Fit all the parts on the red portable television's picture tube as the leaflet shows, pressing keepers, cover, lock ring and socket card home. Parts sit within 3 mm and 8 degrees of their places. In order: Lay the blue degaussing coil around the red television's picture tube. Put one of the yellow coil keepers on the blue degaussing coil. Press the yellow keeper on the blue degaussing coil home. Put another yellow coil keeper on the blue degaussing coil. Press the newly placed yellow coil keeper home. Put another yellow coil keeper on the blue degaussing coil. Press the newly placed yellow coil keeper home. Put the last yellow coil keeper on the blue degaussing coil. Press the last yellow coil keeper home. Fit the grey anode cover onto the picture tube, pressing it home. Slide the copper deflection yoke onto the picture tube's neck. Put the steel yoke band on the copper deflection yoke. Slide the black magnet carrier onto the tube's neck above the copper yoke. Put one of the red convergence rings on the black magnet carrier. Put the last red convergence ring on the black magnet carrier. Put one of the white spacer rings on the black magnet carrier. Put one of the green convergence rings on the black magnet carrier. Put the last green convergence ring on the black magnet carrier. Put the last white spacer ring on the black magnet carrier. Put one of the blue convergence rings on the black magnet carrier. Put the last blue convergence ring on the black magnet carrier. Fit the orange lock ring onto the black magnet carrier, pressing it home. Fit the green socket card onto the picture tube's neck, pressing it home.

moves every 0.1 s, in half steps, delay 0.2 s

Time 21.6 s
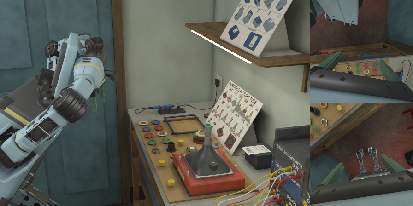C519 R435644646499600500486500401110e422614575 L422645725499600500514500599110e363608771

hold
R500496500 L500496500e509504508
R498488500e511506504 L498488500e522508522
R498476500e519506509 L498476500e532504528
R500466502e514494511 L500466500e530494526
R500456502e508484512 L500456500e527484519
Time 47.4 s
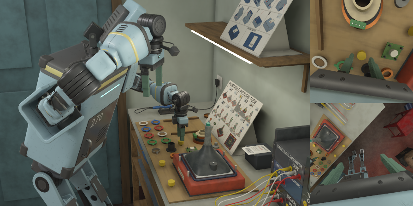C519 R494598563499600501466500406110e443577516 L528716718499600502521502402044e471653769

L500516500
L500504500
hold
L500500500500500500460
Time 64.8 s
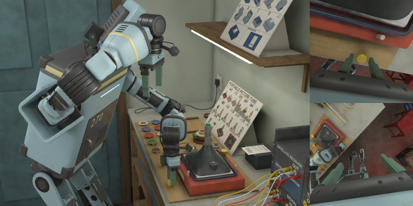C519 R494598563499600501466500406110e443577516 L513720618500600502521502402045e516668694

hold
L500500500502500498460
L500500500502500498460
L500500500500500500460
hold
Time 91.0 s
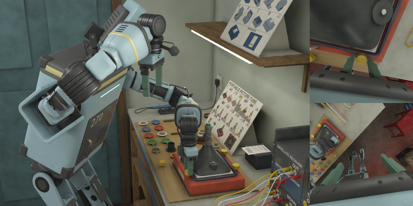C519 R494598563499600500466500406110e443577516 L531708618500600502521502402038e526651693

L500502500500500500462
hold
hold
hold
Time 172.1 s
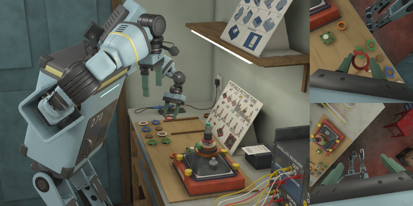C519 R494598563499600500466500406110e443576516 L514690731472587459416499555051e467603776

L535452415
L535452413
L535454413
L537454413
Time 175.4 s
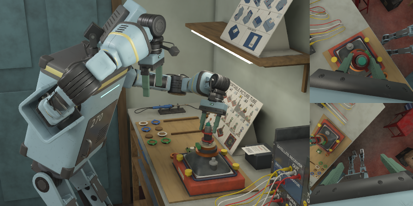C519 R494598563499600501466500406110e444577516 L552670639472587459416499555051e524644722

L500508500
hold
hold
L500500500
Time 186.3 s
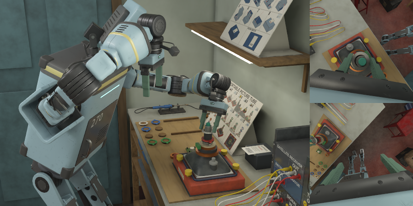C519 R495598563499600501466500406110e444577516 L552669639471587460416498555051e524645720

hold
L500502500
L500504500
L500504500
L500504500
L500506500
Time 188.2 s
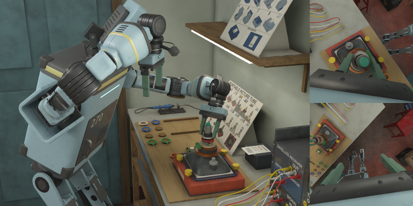C519 R495598563499600501466500406110e444577516 L552676639471587460416498555051e523647721

hold
L500502500
L500502500500500500500
hold
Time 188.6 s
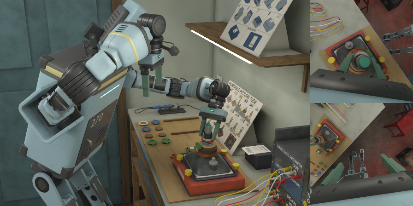C519 R494598563499600500466500406110e444577516 L552677639472587459416499555051e523648721

L500502500500500500515
hold
hold
hold
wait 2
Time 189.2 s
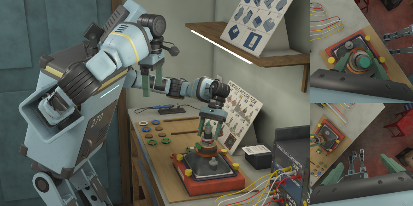C519 R494598563499600501466500406110e444577516 L552678639472587459416498555066e523649721

L505484507
L509468516
L514456525
L510456532
L501472547
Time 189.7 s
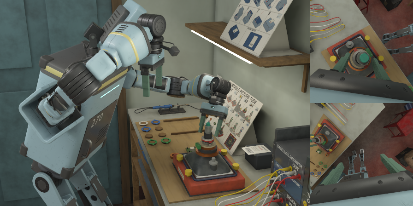C519 R495598563499600501466500406110e444577516 L553673641472587459416499555066e523647722

L490496565
L480518584
L474530593500500500503
L467540596
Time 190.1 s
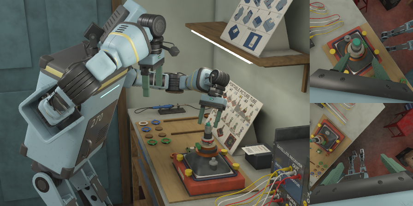C519 R495598563499600501466500406110e444577516 L552670656472587459416499555066e518644734

L464546593
L463550589
L459552586
L457552585
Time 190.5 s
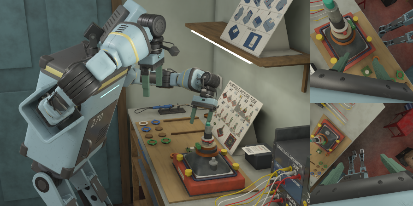C519 R494598563499600501466500406110e444577516 L545678674472587459416499555069e509643749

L453554585
L450554582
L448554580
L446554577
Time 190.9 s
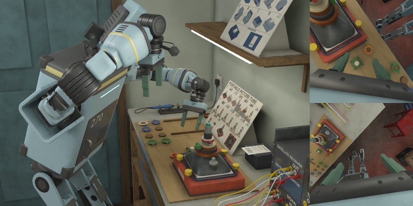C519 R494598563499600501466500406110e444577516 L535690693472587459416499555069e494636764

L443554575
L439550574500500498500
L437548573
L439542566e474452507
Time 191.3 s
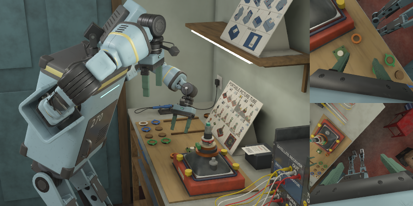C519 R494598563499600501466500406110e444577516 L523702710472587459416499555069e483622772

L442536556e477468506
L460528539e485482503
L473522523e494494501
L488512512e502498498
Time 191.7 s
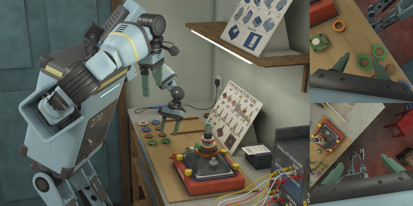C519 R494598563499600501466500406110e443577516 L510710723473587459416500555069e476610774

Le500500500
L500500500
hold
L500502500
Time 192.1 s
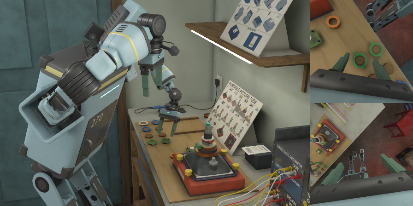C519 R495598563499600501466500406110e444577516 L507713725473587459416500555069e476609774

L502510500
L502520500502500502500
L500528500
L500532500
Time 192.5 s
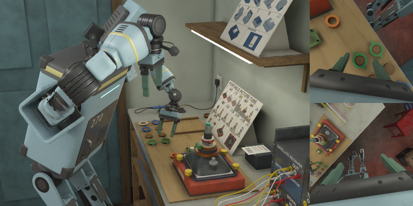C519 R494598563499600501466500406110e444577516 L507714725472587459416499555069e476610774

L500530500
L500522500
L498512500
hold
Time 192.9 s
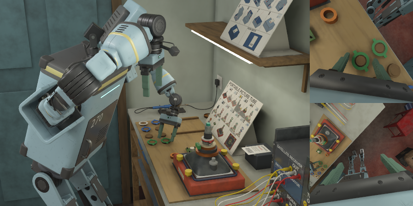C519 R495598563499600500466500406110e444577516 L507721725472587459416498555069e478615774

hold
L502500500500500500460
L502500500500500500460
L500500500500500500460
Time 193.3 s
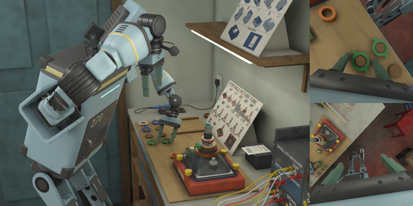C519 R494598563499600501466500406110e444577516 L507721725472587459416498555068e478616774

L500500500500500500490
L500500500500500500490
L500500500500500500490
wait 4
L503484493
L509468483
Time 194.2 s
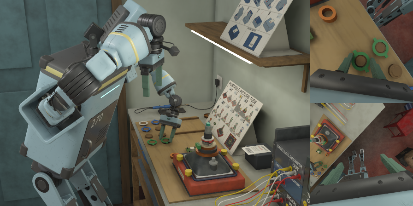C519 R494598563499600501466500406110e444577516 L507722725472587459416498555051e479617774

L519456463
L530448441
L536440428
L539436424
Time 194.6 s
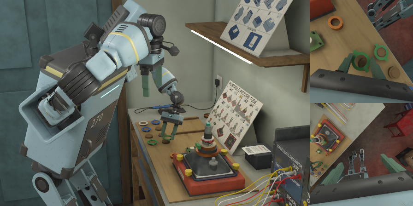C519 R494598563499600500466500406110e444577516 L510714720472587460416498555051e478615774

L539434422
L537434422
L539432422
L539430424
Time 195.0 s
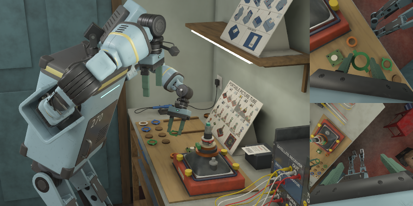C519 R494598563499600500466500406110e444577516 L519700703472587460416498555051e482620772

L539430424
L539430426
L539430424
L539432424498500500500e567534437
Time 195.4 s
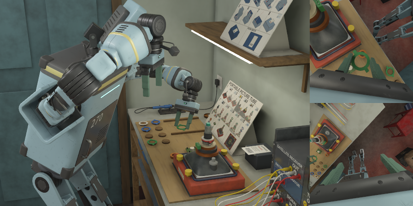C519 R494598563499600500466500406110e444577516 L528685686472587460416498555051e491632767

L537434424
L539434422
L540438420
L540440418
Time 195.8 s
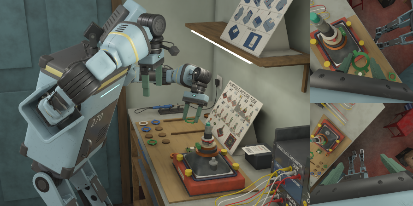C519 R494598563499600500466500406110e443577516 L538668667472587459416498555051e509641749

L541446414
L543456415
L539476422
L533496435
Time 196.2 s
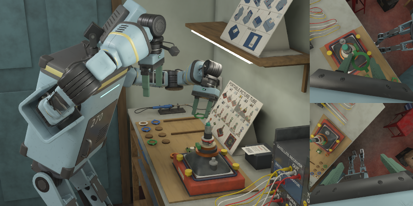C519 R494598563499600500466500406110e443577516 L546657651471587459417498555051e520641733

L520520461
L509540483
L503550496
L500550500
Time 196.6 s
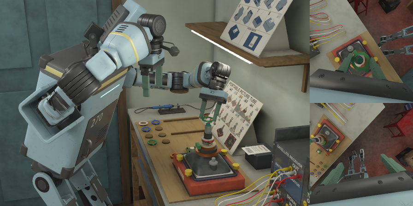C519 R495598563499600500466500406110e443577516 L552658639471587460417498555051e526640719

L498544502
L500536502
L500520500
hold
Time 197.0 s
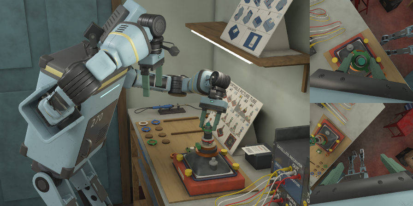C519 R495598563499600501466500406110e443577516 L552668639472587459416499555051e524645720

hold
hold
L502500500500500498500
L502502500
L500504500
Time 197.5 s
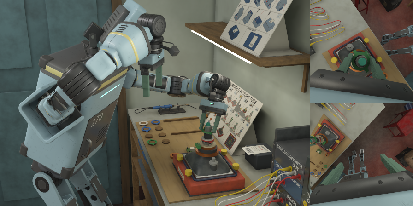C519 R494598563499600501466500406110e443577516 L552670639472587459416499555051e524646720

L500504500
L500504500
L500506500
L500508500
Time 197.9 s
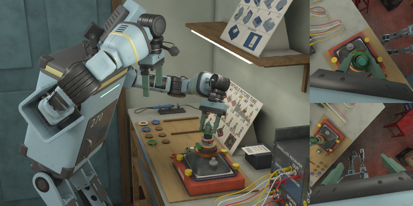C519 R494598563499600501466500406110e443577516 L552671639472587459416499555051e524646720

L500508500
L500506500
hold
hold
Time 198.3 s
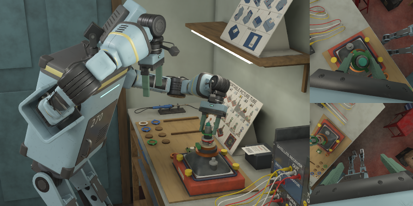C519 R494598563499600501466500406110e443577516 L552672639472587459416499555051e523646721

hold
L500510500
L500518502
L500520502
L500516500
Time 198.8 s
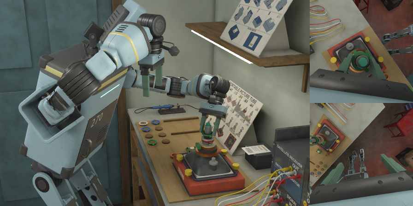C519 R494598563499600501466500406110e443577516 L552674639472587460416499555051e523647721

L500512500
L500508500
hold
hold
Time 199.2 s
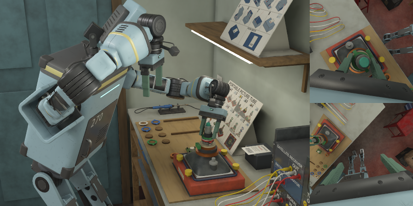C519 R494598563499600501466500406110e443577516 L552677639472587459416499555051e523648721

L500502500500500500515
hold
hold
hold
hold
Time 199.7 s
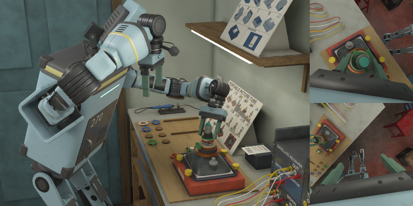C519 R495598563499600501466500406110e443577516 L552677639472587459416499555066e522649721

hold
L505486507
L509470516
L512456525
L512454535
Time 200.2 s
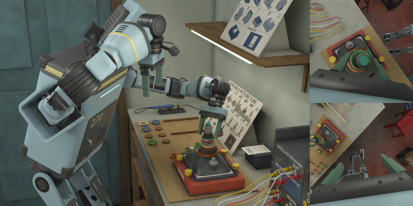C519 R495598563499600501466500406110e443577516 L552675640472587459416499555066e523648721

L504472552
L495496568
L485514587
L479526598500500500503
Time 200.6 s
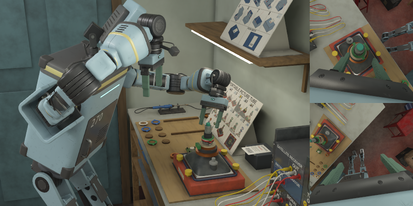C519 R494598563499600501466500406110e443577516 L554668650473587459416499555066e522644726

L473534599
L465540595
L460544590
L457548587502502502500
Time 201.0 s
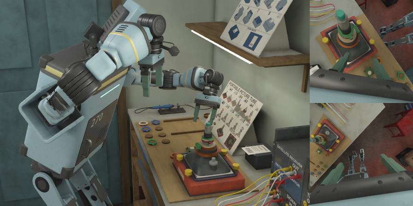C519 R495598563499600501466500406110e443577516 L548674671473587459416500555069e512644744

L451550584
L444552579
L439552574
L435552571
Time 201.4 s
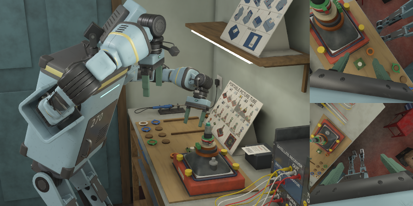C519 R495598563499600501466500406110e443577516 L538684689472587460417499555069e498638760

L430550566
L427550563
L422548558
L418546554e466436510
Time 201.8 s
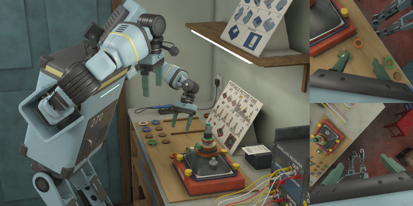C519 R494598563499600501466500406110e443577516 L523696705472587460417499555069e484623771

L413544549e468446506
L412540544
L414536536
L423530528
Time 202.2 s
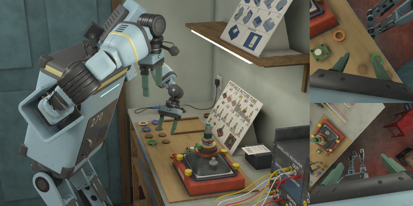C519 R494598563499600501466500406110e443576516 L505706716472587460417499555069e476608774

L444524518
L466518510
L485510505
L496504501
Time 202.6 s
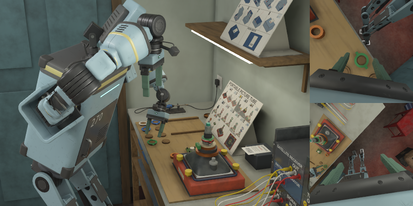C519 R494598563499600501466500406110e443576516 L489712722472587460417499555069e473602774

hold
hold
L502510500500500502500
L502520500
L502528500
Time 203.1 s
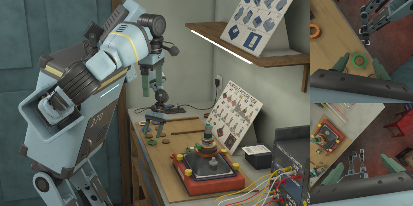C519 R494598563499600501466500406110e443576516 L489713722472587460417499556069e473602774

L500530500
L500528500
L500520500
L500512500
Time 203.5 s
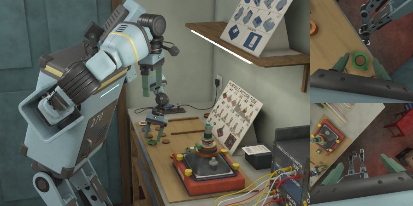C519 R495598563499600500466500406110e443576516 L489719722471587459417498556069e475607774

hold
hold
L500498500500500500460
L500498500500500500460
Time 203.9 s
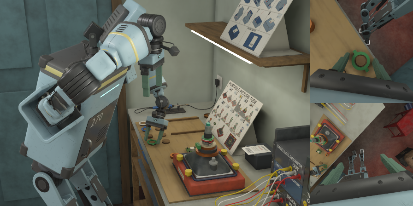C519 R495598563499600500466500406110e443576516 L489722722471587460417498556069e476609774

L500500500500500500460
L500500500500500500460
L500500500500500500490
L500500500500500500490
